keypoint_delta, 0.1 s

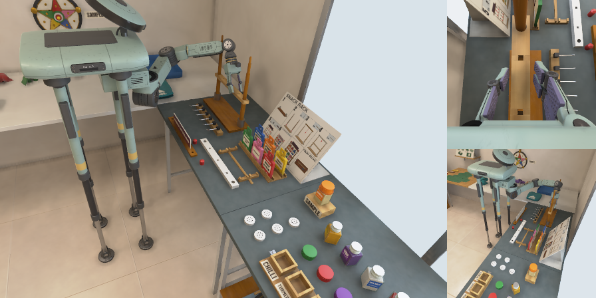R 142 766 1523, 24 84 -49, -90 0 -44, 48. Base. Camera 1772, 6 62 78, 100 -9 0

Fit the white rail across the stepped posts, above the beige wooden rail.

R500500500 B500500500
